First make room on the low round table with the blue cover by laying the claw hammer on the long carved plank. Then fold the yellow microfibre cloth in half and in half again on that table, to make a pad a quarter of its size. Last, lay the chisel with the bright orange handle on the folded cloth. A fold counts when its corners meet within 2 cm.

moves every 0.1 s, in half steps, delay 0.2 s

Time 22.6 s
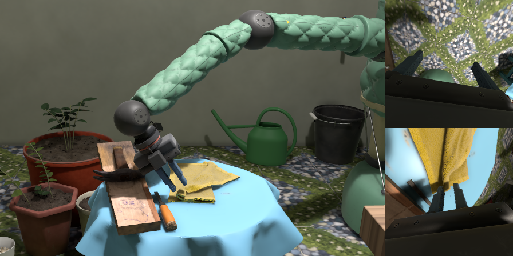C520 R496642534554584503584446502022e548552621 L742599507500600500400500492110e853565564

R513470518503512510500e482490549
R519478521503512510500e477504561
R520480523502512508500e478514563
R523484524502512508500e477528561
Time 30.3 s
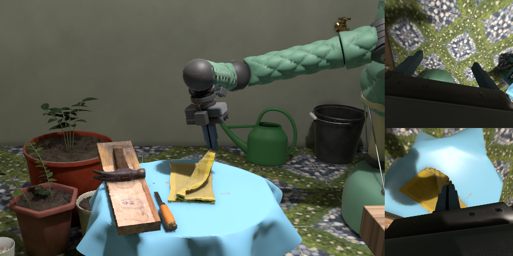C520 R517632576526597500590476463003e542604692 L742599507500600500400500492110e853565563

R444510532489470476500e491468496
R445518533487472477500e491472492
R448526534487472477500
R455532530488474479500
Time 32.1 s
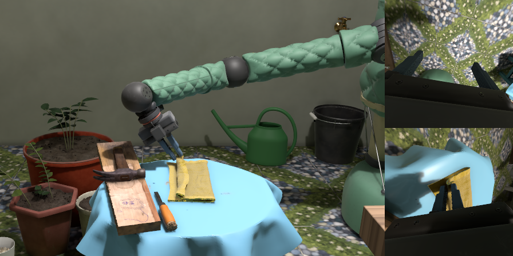C520 R494645588556583502583444502022e541600688 L742599507500600500400500492110e853566563

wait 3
R494486501497496502500
R487472501495490503500
R479460500494484506500
R480456497494478506500e490462474
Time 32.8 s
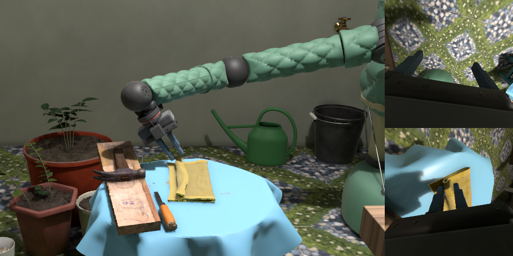C520 R493643588555584502583445506022e540599687 L742599507500600500400500492110e853566563

R492464493492472509500
R506476487490466510503
R517488486490464510500
R521492481490464510507
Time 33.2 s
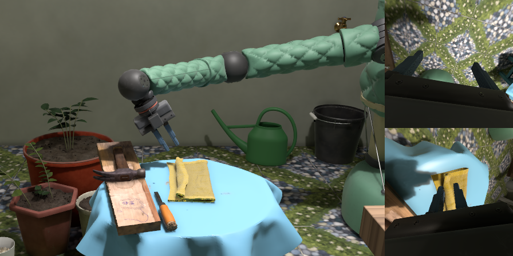C520 R491637587549587507584451525022e539594684 L742599507500600500400500492110e853566563

R521494481488464511500
R521496481488464511505
R521498481488464511500
R520498479488462511505e497484495
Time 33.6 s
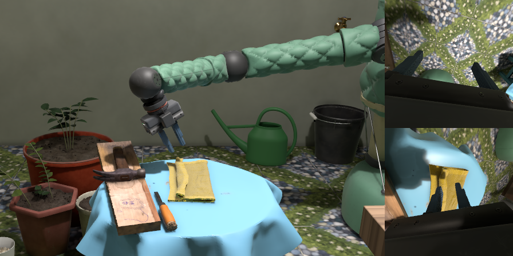C520 R495636583540591511577460549034e539594684 L742599507500600500400500492110e853566563

R520498482488464511500
R520498479488464511505
R520500479490464510500
R520498479489464509504
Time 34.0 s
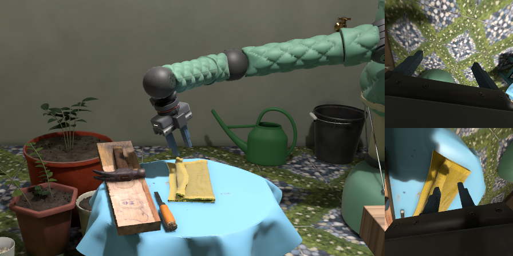C520 R499637578528595513564471572044e539593684 L742599507500600500400500492110e853566563

R520498479487466510500
R520498479488464511505
R520498479488464511500
R520498479488464511505
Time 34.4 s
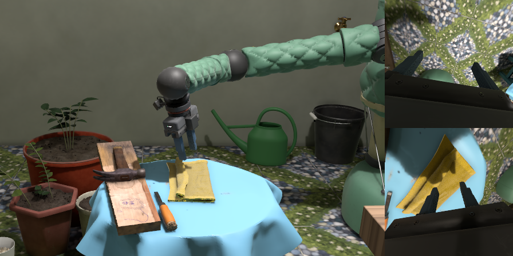C520 R503637573518598511544482588053e539594685 L742599507500600500400500492110e853566563

R520500479488464511500e498494497
R522500478490464510500e498490497
R523502475489466509500e498492497
R524506473487466510500e499496498
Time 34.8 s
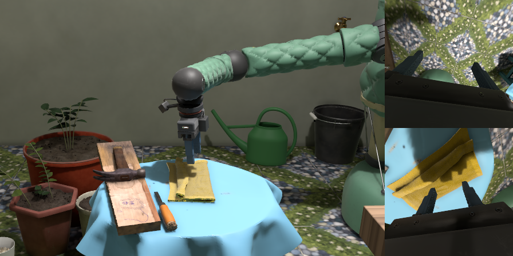C520 R507638569508599507521492598058e539594686 L742599507500600500400500492110e853565563

R523510475489470509500
R520508482492478507503
R513504490496488505500
hold
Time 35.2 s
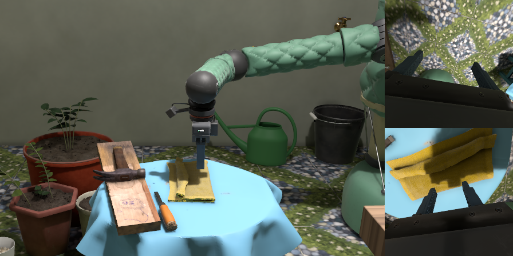C520 R511640564501600501500499600058e539594686 L742599507500600500400500492110e853566563

hold
hold
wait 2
R497504506500494500540
R493514511500490500540
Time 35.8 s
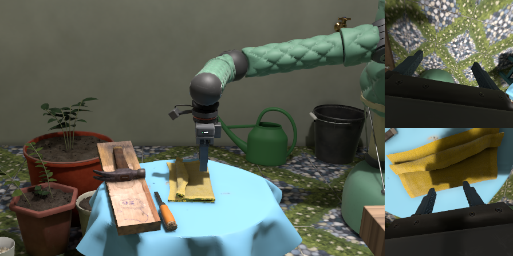C520 R512641563500600500498500600061e539594686 L742599507500600500400500492110e853566563

R492528509500492500540
R491534505500496500522
R485530502
R475520500
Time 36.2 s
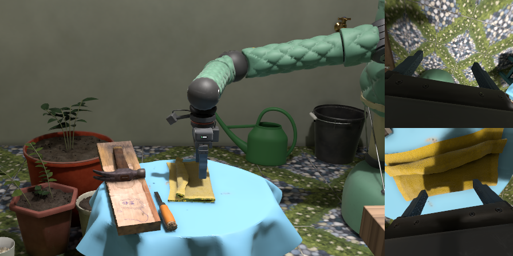C520 R510646564500600500493500600110e539595687 L742599507500600500400500492110e853566563

R460506498
R448500497e494478478
R443496498e493474472
R445494497500500500497e494472473
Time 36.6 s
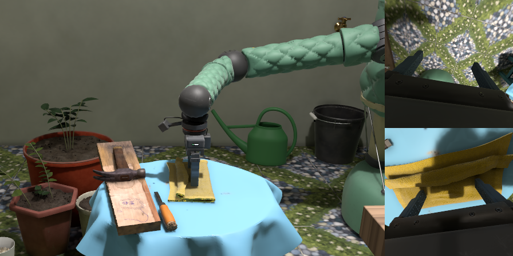C520 R502650564501600500493500600110e539593685 L742599507500600500400500492110e853566563

R448490497
R453484499
R469462497499500503497
R490444494
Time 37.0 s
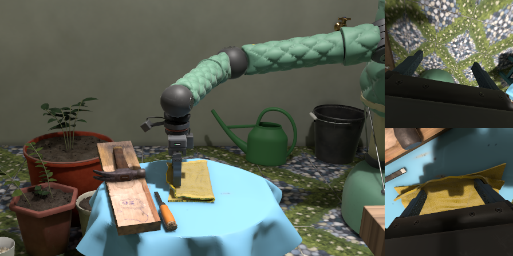C520 R491649563501600500493500600107e538590680 L742599507500600500400500492110e853566563

R509446479498500501497
R522462458
R537480431500500500497
R548492411
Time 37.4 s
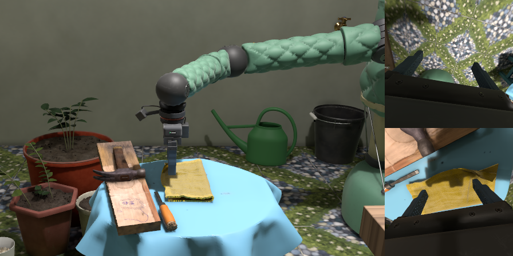C520 R491640558500600499493501600101e537587677 L742599507500600500400500492110e853566564

R551496407500500500497
R547496416
R535498441500500500497
R524496461
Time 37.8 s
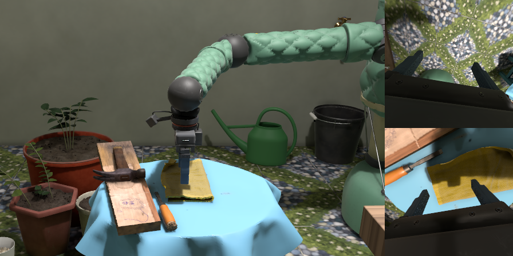C520 R501640540500600500493500600095e536573662 L742599507500600500400500492110e853566563

R511496482498500501497
hold
R503496501499500498497
hold
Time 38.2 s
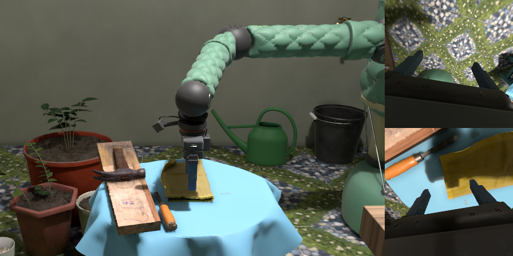C520 R504640535500600500493500600089e537568656 L742599507500600500400500492110e853565563

R501494502500500500497
hold
R502494503500500500497
hold
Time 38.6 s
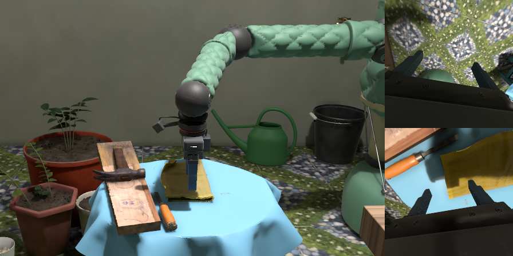C520 R504640534500600500493500600083e537568656 L742599507500600500400500492110e853565564

R502496503500500500497
R501496502
R501496502500500500497
hold
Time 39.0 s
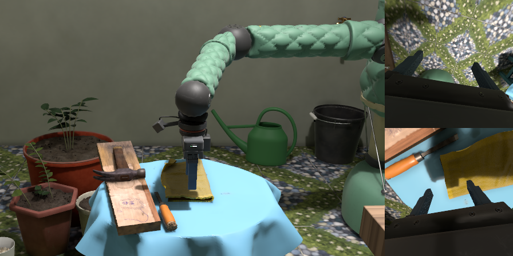C520 R504640535500600500493500600077e537568656 L742599507500600500400500492110e853565563

R502494503498500501497
hold
R501496502500500500497
hold
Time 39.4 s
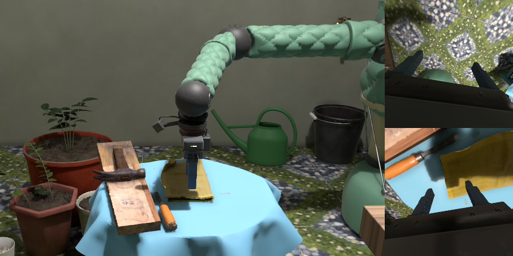C520 R504640535500600500493501600071e537568656 L742599507500600500400500492110e853565563

R503496501500500500497
hold
R502494503500500500497
hold
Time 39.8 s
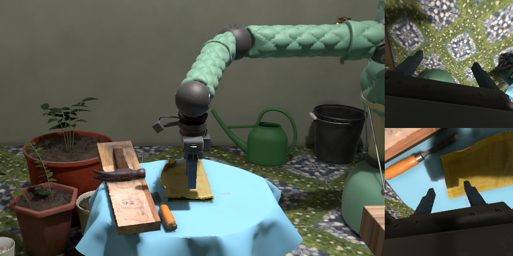C520 R504640535500600500493500600065e537568656 L742599507500600500400500492110e853565563

R501494502500500500497
R501496502
R502496503500500500497
R502496503
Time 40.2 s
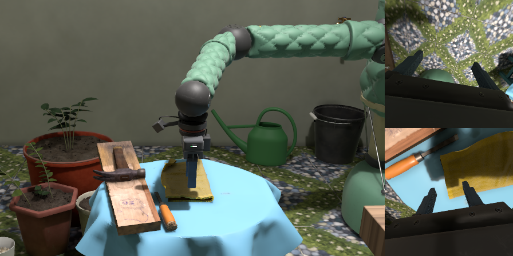C520 R504640535500600500493500600059e537568656 L742599507500600500400500492110e853565563

R501494502500500500497
hold
R503496501500500500497
R504496502
